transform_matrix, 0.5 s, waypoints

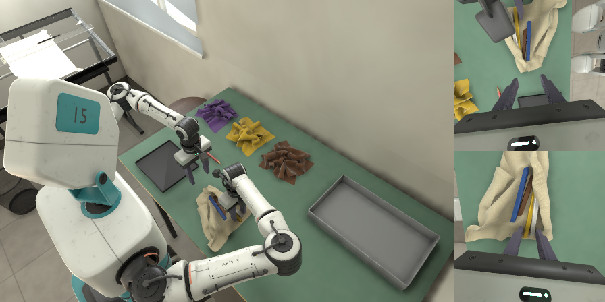R 421 -115 24, 0 0 -100, 100 -1 0, 36. L 397 71 118, 0 0 -100, -100 -1 0, 61. Base. Camera 82 -532 1025, 40 52 -76, 74 -67 -7
right matrix: 0.015 1.000 -0.001 0.421 1.000 -0.015 0.000 -0.115 0.000 -0.001 -1.000 0.024; gripper: 0.036
left matrix: 0.009 -1.000 0.002 0.397 -1.000 -0.009 0.000 0.071 0.000 -0.002 -1.000 0.118; gripper: 0.061
base: 0.000 0.000 0.000

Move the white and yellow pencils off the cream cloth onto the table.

right matrix: 0.017 1.000 0.000 0.423 1.000 -0.017 0.001 -0.113 0.001 0.000 -1.000 0.015
left matrix: 0.002 -1.000 0.004 0.396 -1.000 -0.002 0.003 0.071 -0.003 -0.004 -1.000 0.118
